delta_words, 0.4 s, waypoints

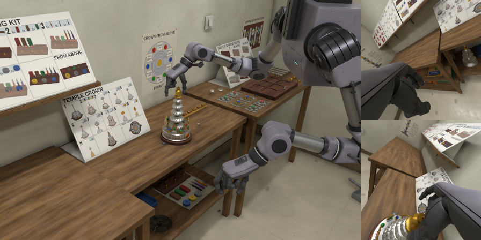R 4 633 1540, 0 100 -3, -90 -2 -43, 54, tips 15 -1 124, 25 93 126, 5 43 74, -11 40 66, -27 38 59. L 194 691 884, -6 100 -6, 100 5 -4, 40, tips 15 -19 124, 23 -75 125, 5 -74 125, -11 -40 66, -27 -38 59. Base. Camera 888, 2 45 89, 100 -5 0

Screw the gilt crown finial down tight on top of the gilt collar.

R left 17 up 1 near 25 tipaway 2 ccw 3 close 10t500500500i500500500m500500500r500501499l500500500 L right 0 open 1t500500500r500500500l500500499 B500500500
